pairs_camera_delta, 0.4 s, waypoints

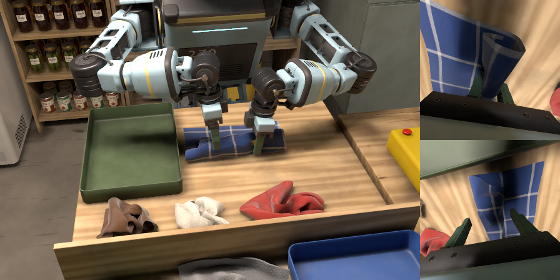R 11 -15 1239, 10 78 62, -14 -60 79, 86. L 132 18 1281, -9 79 61, 14 62 -77, 27. Base. Camera 832, -1 -78 -62

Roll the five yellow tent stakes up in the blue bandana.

R: position x=+0 y=+20 z=+16 grip=+3 | L: position x=+0 y=+0 z=+0 rotation rx=+0.0 ry=-0.1 rz=+0.2 grip=-9 | base forward=+0 left=+0 turn_left=+0.0
